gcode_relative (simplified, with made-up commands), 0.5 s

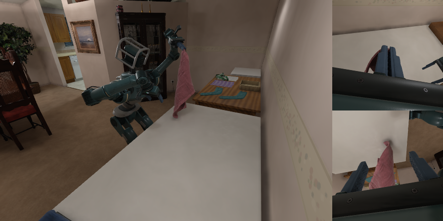R 401 -232 1048, -1 57 -82, -100 -2 -1, 80. L 452 73 1331, 80 -40 -45, -45 -89 1, 3. Base. Camera 908 -965 1422, -45 77 -46, 87 50 -2

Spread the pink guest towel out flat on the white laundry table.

T2 G91 G1 X0.0 Y0.1 Z9.8 A-0.7 B-1.1 C0.0 S0.1
